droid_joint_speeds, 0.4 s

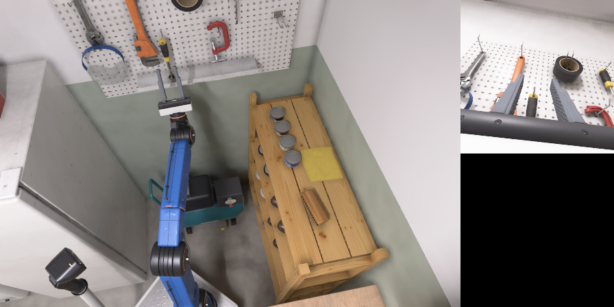R joints -33 4 83 -10 -56 -165, 853 348 1463, 36 40 84, 71 -71 3, 54. Camera 285 -388 2264, 41 34 -85, 57 -82 -5

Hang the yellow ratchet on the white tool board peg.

[0.01, -0.05, 0.07, 0.00, -0.02, 0.01, 0.58]
